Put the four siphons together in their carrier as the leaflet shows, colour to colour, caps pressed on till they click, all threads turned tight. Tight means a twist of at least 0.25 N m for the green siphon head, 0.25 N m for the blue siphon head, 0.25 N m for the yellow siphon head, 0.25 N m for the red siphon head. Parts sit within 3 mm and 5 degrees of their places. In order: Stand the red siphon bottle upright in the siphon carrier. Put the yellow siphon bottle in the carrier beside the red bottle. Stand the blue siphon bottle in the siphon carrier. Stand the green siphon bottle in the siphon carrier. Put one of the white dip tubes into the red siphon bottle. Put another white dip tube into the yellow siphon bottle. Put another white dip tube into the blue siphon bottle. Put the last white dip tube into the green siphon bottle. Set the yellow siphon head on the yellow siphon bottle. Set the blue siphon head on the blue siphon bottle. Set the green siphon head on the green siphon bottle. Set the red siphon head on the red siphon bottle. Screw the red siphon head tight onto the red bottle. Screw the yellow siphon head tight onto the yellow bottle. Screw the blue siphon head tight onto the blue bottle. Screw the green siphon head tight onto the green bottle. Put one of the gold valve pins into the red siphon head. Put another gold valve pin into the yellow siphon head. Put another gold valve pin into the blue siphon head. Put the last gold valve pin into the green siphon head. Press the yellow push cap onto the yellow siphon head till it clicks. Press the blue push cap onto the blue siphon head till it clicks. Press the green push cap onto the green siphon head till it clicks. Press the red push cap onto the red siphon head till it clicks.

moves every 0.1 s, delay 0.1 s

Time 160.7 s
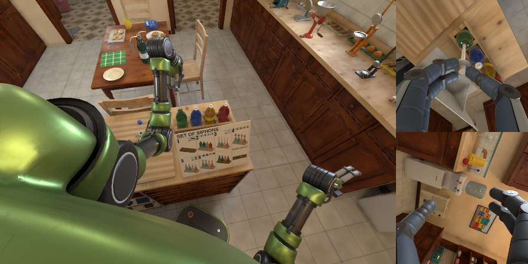C558 R648660293594524525512410541079t500451646i512548647m488548647e551657219 L469637404498600497553504585009t500513645i512487647m488488647e456637327

hold
L500502499
L500505499
L500511499
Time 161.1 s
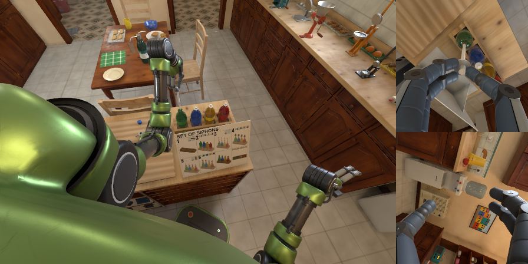C558 R648660293594524525512410541079t500451646i512548647m488548647e551657218 L469637404498600497553504584009t500513645i512487647m488488647e456637326

L500519499
L500533499
L500546499
L500557499
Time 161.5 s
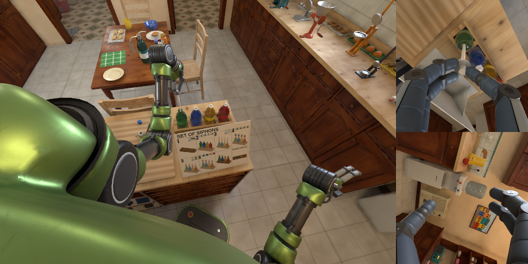C558 R648660293594524525512410541079t500451646i512548647m488548647e551657219 L469645405498600497553504584009t500513645i512487647m488488647e456640324

L499563498
L499564498
L499561498
L500551498
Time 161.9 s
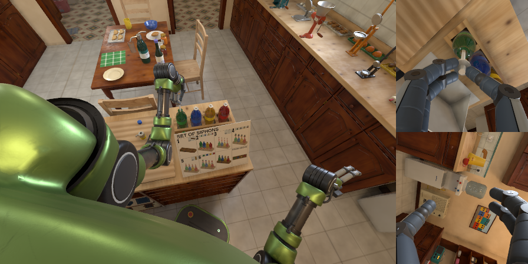C558 R648660293594524525512410541079t500451646i512548647m488548647e551657219 L469665405498600496553504584009t500513645i512487647m488488647e455645315

L500541498
L500528499
L500517499
hold
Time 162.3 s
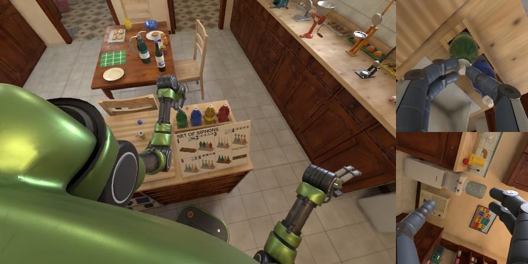C558 R648660293594524525512410541079t500451646i512548647m488548647e551657219 L469678405498600496553504584009t500513645i512487647m488488647e455648310

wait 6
L499499499
hold
hold
Lt500492497i500506497m500507497
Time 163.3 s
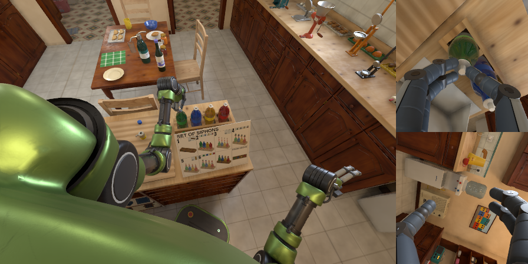C558 R648660293594524525512410541079t500451646i512548647m488548647e551657219 L468679405498600497553504584009t500513645i512487647m488488647e455648309

Lt500504499i500495499m500495499
Lt500518501i500483500m500482500
Lt500523501i500479500m500480500
Lm500482501
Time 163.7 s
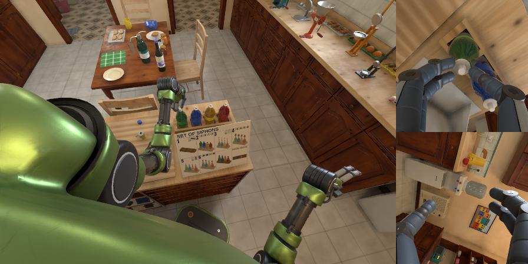C558 R648660293594524525512410541079t500451646i512548647m488548647e551657219 L468679405498600497553504584028t500523645i512478646m488478646e455648309

hold
hold
Lt500501500
L500493499
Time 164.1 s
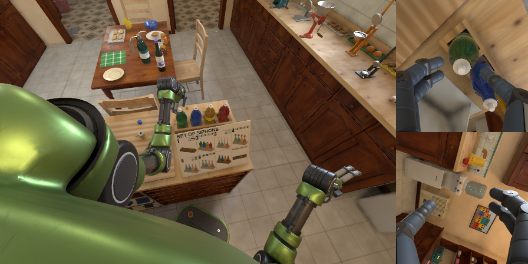C558 R648660293594524525512410541079t500451646i512548647m488548647e551657219 L468679405498600497553504584054t500536645i512465646m488465647e455648309

L500483499
L494476498499503502500
L483478497498508505500
L472486496497514508500
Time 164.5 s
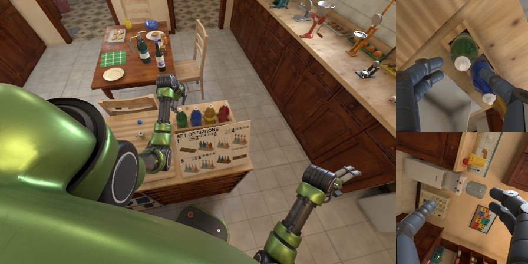C558 R648660293594524525512410541079t500451646i512548647m488548647e551657219 L468675405497600496555505584054t500536645i512465646m488465647e455648310

L465496496496518511500
L462505496496520512500
L461510496496521512500
L461511497496522511500
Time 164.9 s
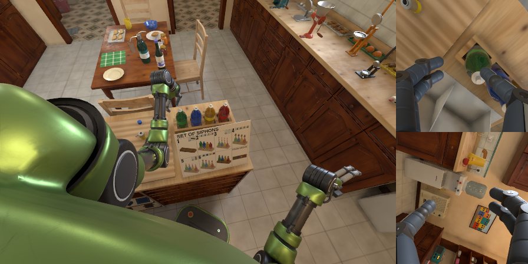C558 R648660293594524526512410541079t500451646i512548647m488548647e551657219 L456674404484599494568515571054t500536645i512465646m488465647e453646313

L462512498497522511500
L463512498497523510500
L464512499498523510500
L466512499498523509500
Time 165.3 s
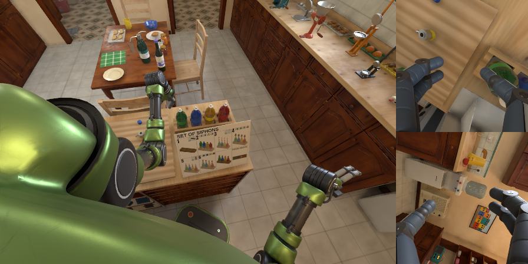C558 R648660293594524526512410541079t500451646i512548647m488548647e551657219 L444678403471596496582527552054t500536645i512465646m488465647e450646314

L467512500498523509500
L469512500497523509500
L470512500497523508500
L472511500498524507500
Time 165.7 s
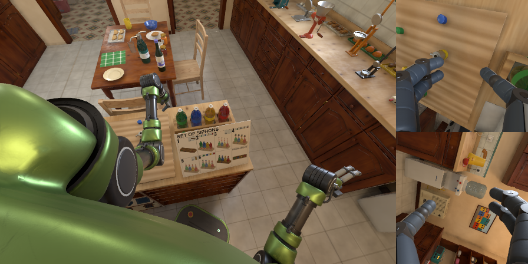C558 R648660293594524526512410541079t500451646i512548647m488548647e551657219 L433682404462592502589536528054t500536645i512465646m488465647e448646314

L473511501498524507500
L474511501498524506500
L476511501498524506500
L478511500497524506500
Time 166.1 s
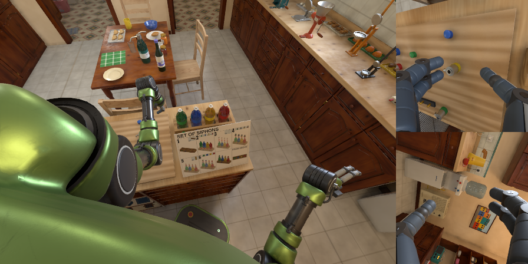C558 R648660293594524526512410541079t500451646i512548647m488548647e551657219 L424686404457589511590543503054t500536645i512465646m488465647e446646314

L479511500497524505500
L480511500497524505500
L481510500497525504500
L483510499497525504500
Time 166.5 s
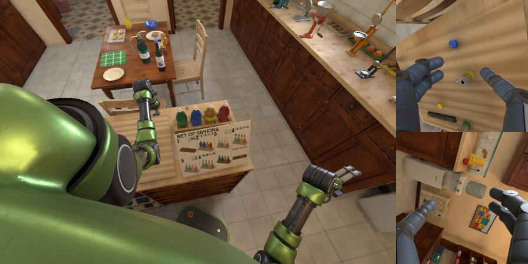C558 R648660293594524525512410541079t500451646i512548647m488548647e551657219 L417690405456587520585548478054t500536645i512465646m488465647e444645314

L485510499497525503500
L486510498497524503500
L487510498496524503500
L488510497496524503500
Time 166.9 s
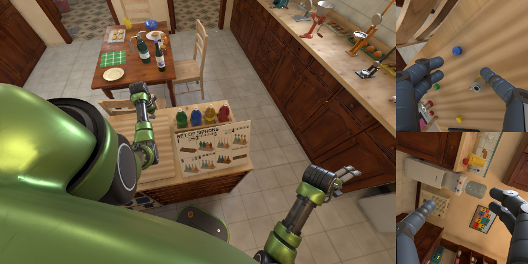C558 R648660293594524525512410541079t500451646i512548647m488548647e551657219 L412693405460587529573550454054t500536645i512465646m488465647e442645314

L489510496496525502500
L490510496496524502500
L490510495495524502500
L491509494495524502500
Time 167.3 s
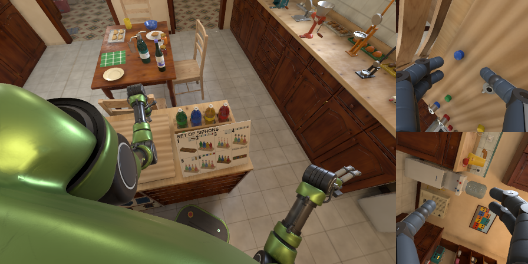C558 R648660293594524525512410541079t500451646i512548647m488548647e551657219 L408697405466587535557549434054t500536645i512465646m488465647e440645313

L492509493494524501500
L493508492494524501500
L494508491494524500500
L494508490493524500500
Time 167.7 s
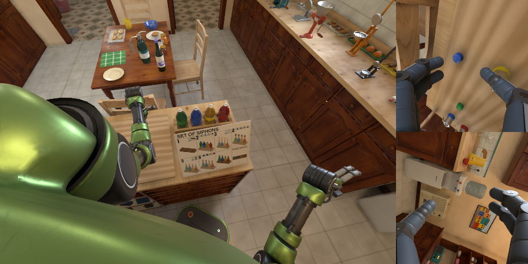C558 R648660293594524525512410541079t500451646i512548647m488548647e551657219 L406700403475589538536545418054t500536645i512465646m488465647e439645314

L494508489493524500500
L494508488492524500500
L494507487492524500500
L494506486492523500500
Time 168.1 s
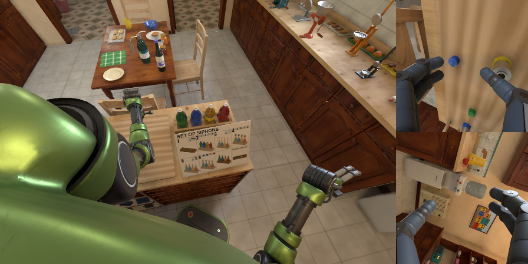C558 R648660293594524525512410541079t500451646i512548647m488548647e551657219 L404703400485592536512537408054t500536645i512465646m488465647e438644314

L495506486491523500500
L495506485490523500500
L494505484490523500500
L494505482489522500500
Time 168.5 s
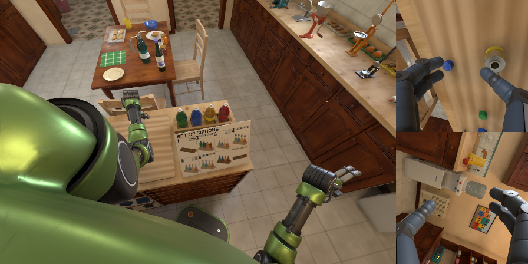C558 R648660293594524525512410541079t500451646i512548647m488548647e551657219 L403705395494596529487528405054t500536645i512465646m488465647e437644314

L493504482489522500500
L493504481488521500500
L493504481488519500500
L495507482489515500500
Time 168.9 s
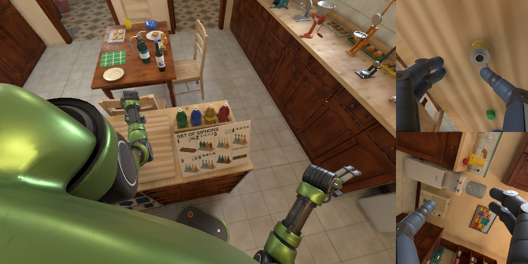C558 R648660293594524525512410541079t500451646i512548647m488548647e551657219 L400707390500599517464516408054t500536645i512465646m488465647e436644315

L498511483490510499500
L501511486492505499500
L501507490
L501503495498501500500
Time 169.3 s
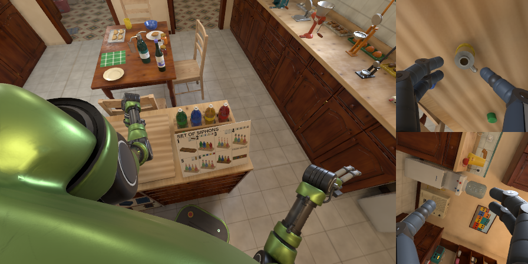C558 R648660293594524525512410541079t500451646i512548647m488548647e551657219 L400711385503600506454507411054t500536645i512465646m488465647e435643316

hold
hold
hold
L501507498500507500500
L502515498500512500500
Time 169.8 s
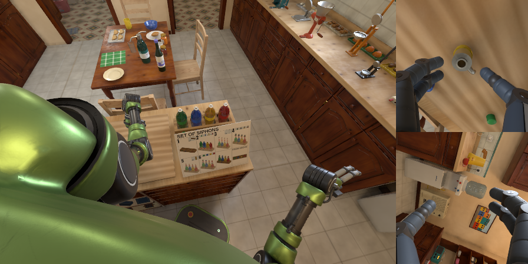C558 R648660293594524525512410541079t500451646i512548647m488548647e551657219 L400711384503600505454506412054t500536645i512465646m488465647e436643316

L502525499500512500500
L501531499
L501532499
L501529499
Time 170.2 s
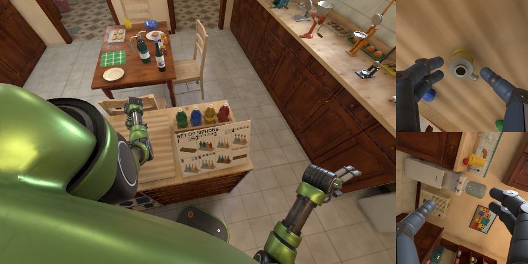C558 R648660293594524525512410541079t500451646i512548647m488548647e551657219 L400718384503600504444506417054t500536645i512465646m488465647e436643316

L501521499
L500514499
hold
hold
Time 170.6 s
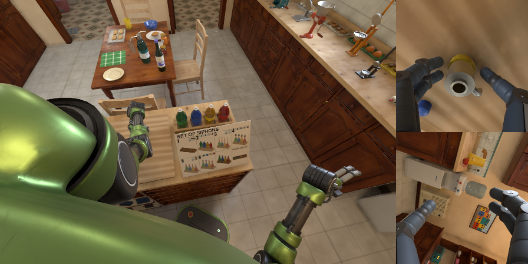C558 R648660293594524525512410541079t500451646i512548647m488548647e551657219 L400727384503600505444506418054t500536645i512465646m488465647e435641319

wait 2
Lt500496500i500504500m500505499
Lt500495500
Lt500495500i500505500m500505500
Lt500495500i500505500m500505500
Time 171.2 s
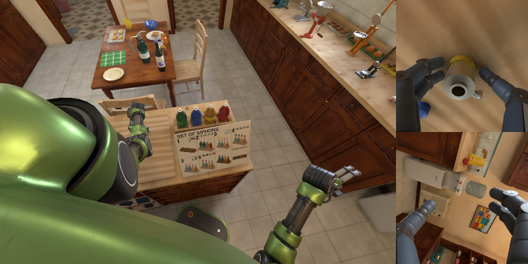C558 R648660293594524525512410541079t500451646i512548647m488548647e551657219 L400727384503600505444506418048t500533645i512468646m488468646e435641319

Lt500495500m500505500
Lt500495500i500504500m500505500
Lt500495500i500504500m500505500
Lt500499500i500504500m500499500
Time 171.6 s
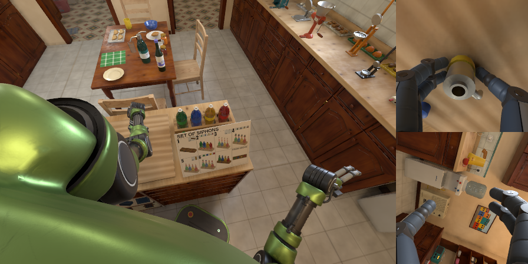C558 R648660293594524525512410541079t500451646i512548647m488548647e551657219 L400727384503600505444506418037t500527646i512473646m488473647e435641319

Lt500501500i500504500m500499500
Lt500492498i500505499m500507499
Lt500483494i500510497m500513496
Lt500485496i500508498m500511498
